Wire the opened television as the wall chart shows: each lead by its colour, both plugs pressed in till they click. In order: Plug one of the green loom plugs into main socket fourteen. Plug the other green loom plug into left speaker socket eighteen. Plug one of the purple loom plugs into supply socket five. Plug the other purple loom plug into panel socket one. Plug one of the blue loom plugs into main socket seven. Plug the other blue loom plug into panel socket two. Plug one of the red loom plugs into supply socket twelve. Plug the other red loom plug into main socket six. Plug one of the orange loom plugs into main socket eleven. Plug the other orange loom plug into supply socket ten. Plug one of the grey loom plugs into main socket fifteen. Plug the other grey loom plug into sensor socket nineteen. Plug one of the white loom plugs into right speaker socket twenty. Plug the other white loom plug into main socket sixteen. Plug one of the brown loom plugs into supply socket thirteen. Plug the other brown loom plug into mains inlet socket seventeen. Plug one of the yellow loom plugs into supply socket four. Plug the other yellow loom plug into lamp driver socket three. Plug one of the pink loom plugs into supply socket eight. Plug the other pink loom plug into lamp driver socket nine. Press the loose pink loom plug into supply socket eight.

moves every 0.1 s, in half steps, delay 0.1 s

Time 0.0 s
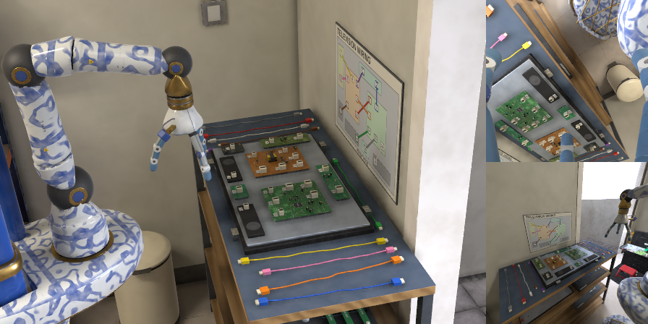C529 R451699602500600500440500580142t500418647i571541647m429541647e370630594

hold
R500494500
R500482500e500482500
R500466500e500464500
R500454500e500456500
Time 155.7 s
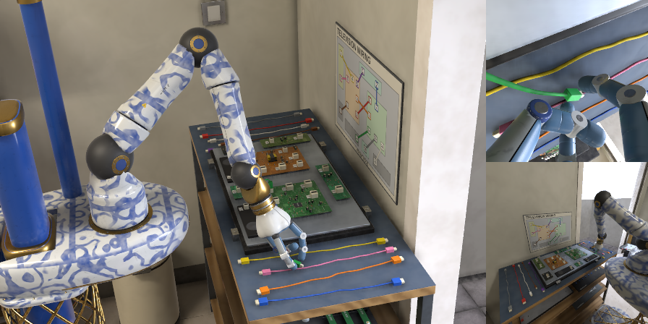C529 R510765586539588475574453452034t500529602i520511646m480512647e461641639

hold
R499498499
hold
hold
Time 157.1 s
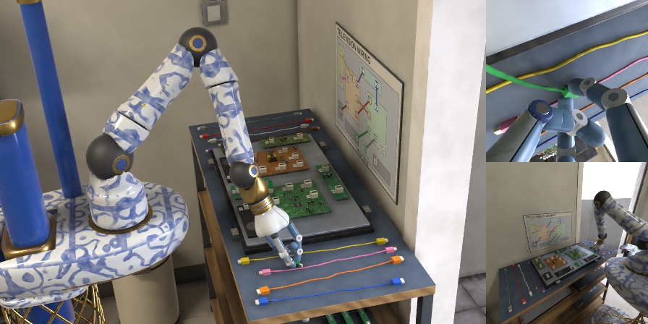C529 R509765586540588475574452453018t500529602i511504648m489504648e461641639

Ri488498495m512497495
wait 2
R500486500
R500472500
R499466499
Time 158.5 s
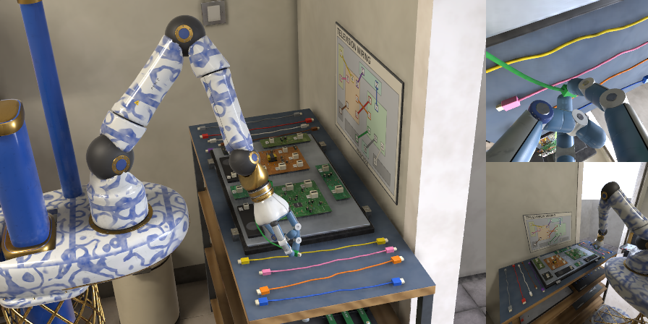C529 R509756587538589475577455454018t500529601i510503648m489503648e454632633

R489442542498492528500e456430365
R487430556496486537500
R481432574499482545500
R473446592502482554500
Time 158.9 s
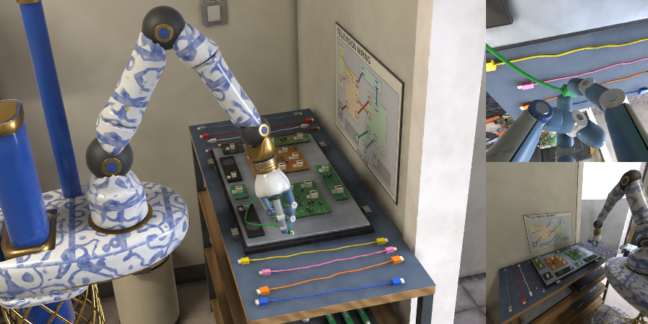C529 R505743598519595475588472462018t500529602i510503648m489503648e446619611

R469462602504480558500e534518477
R468476606508478559500e561536472
R469482605510480560500e579554472
R466486608511480559500e594572475
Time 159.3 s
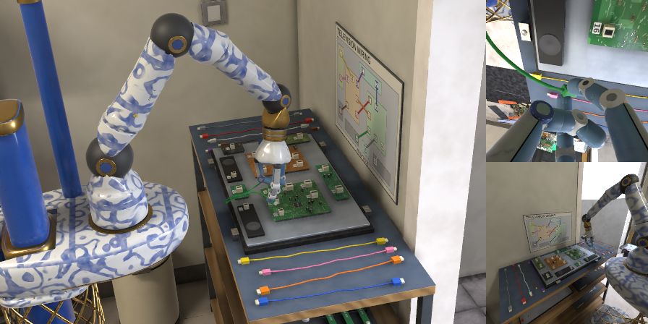C529 R496734623477595478596518479018t500529601i510503648m489503648e455625603

R467490610512480557500e601590476
R466498608515484555500e601610487
R465506606515486552500e595626500
R462514609515488549500e584636518
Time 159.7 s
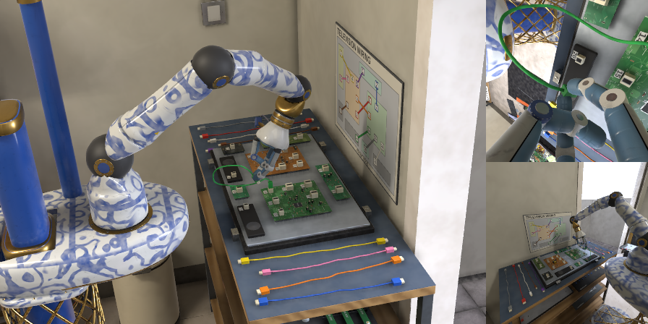C529 R489732644448583481585552494018t500529601i510503648m489503648e471640601

R464520608516490545500e561622545
R466528599516490539500
R468534588514492532500
R475534569511496524500e518586546
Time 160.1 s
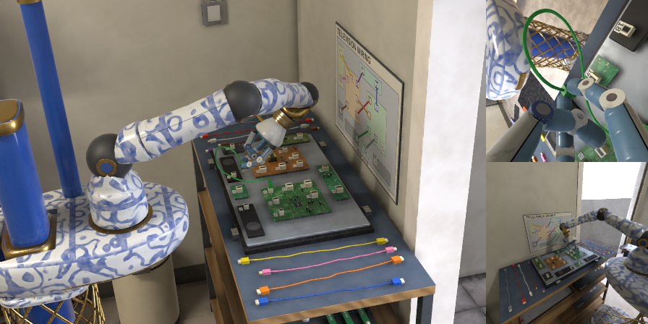C529 R481735665427566483566575507018t500529602i510503648m489503648e485665610

R481534550506498517500e510572534
R487528532
R492518517502500504500
R496510507
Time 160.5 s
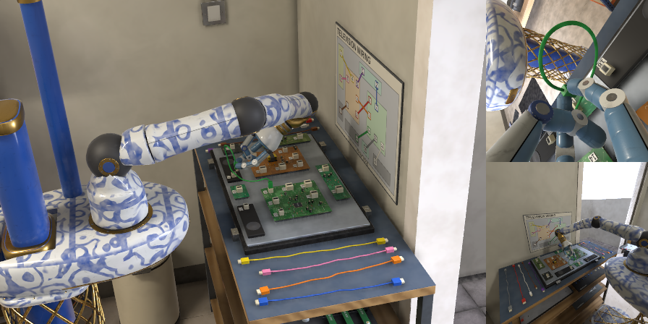C529 R477742675420558484557582512018t500529601i510503648m489503648e487681619

hold
hold
hold
R492500506501500501500
R482500511502498504500
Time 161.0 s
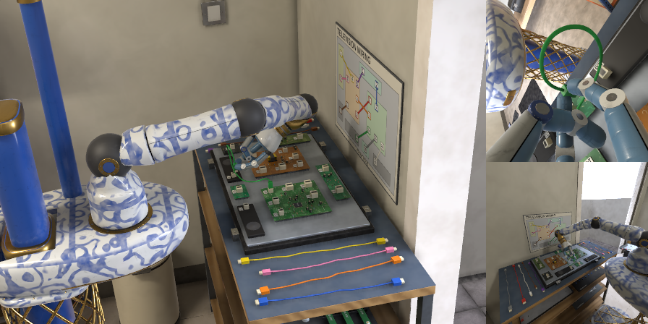C529 R477742676420558484557582512018t500529602i510503648m489503648e487681620

R470502515503496508500
R464508521505496510500e502526507
R471516522502498507500e502538507
R484522518500500506500
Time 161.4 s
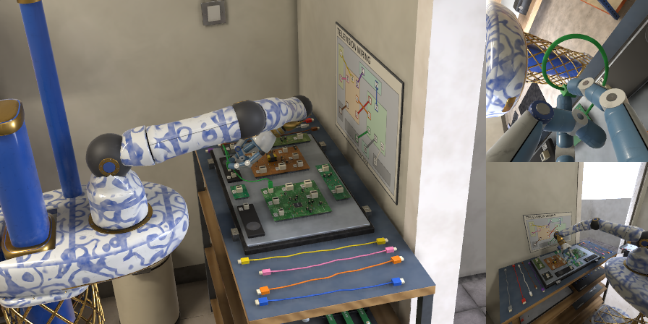C529 R471743680417553483551584515018t500529601i510503648m489503648e487686622

R492520512
R496514507
R499508501501500499500
R500502500
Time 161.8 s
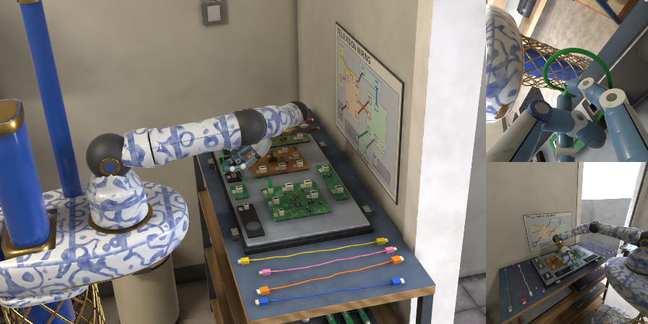C529 R469747682416552483550585515018t500529601i510503648m489503648e487689623

hold
hold
R504498501
R510496501
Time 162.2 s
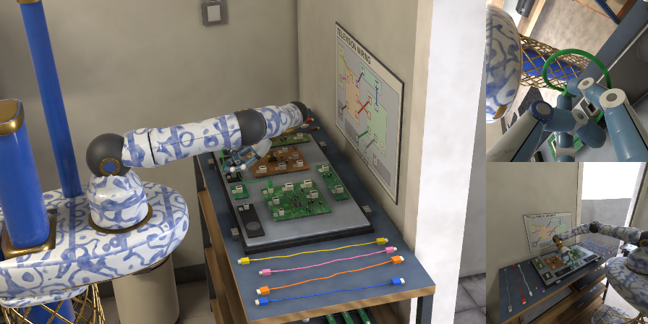C529 R469747682416552483550585515018t500529601i510503648m489503648e487689623

R516496504
R520494505
R522496506
R520500508
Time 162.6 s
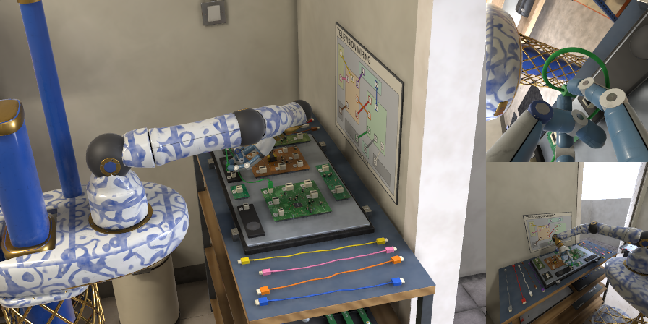C529 R472746683416552483550585516018t500529601i510503648m489502648e486690625

R516500506
R509500505
R504500501
hold
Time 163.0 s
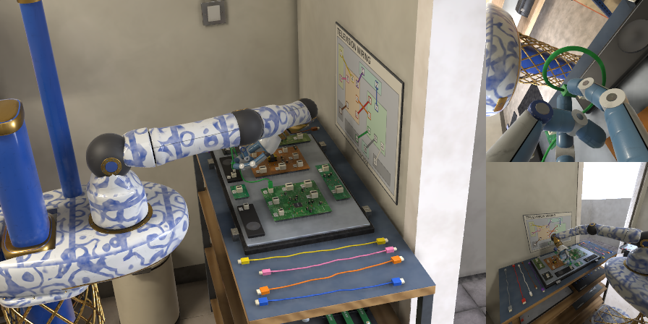C529 R476746684416552484550585516018t500529602i510503648m489502648e485692629

hold
hold
R497502500
R494504497
R496506496
